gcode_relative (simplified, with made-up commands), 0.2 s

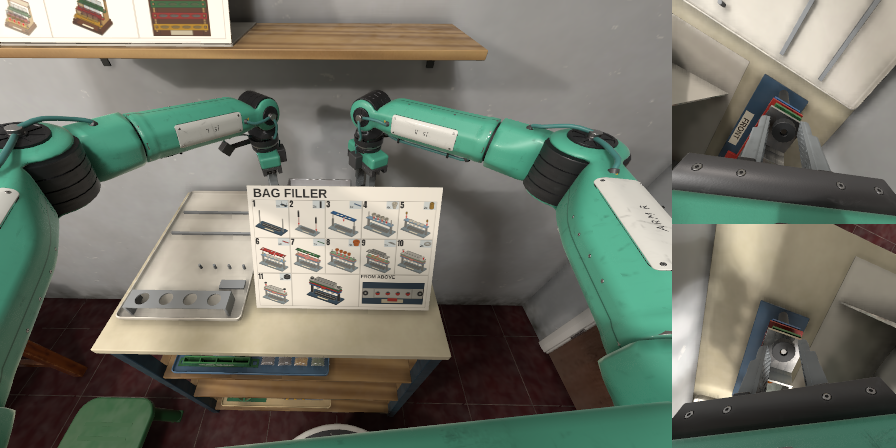R 715 -132 164, 0 0 -100, -91 -42 0, 34. L 743 116 160, 0 0 -100, 96 28 0, 34. Base. Camera 138 -7 625, 69 -6 -72, -8 -100 0

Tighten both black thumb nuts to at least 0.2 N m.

T1 G91 G1 X0.6 Y-0.9 Z-0.2 A0.1 B0.1 C23.9 S34.1
T2 G91 G1 X-0.6 Y0.0 Z-0.3 A0.0 B0.0 C12.6 S11.9
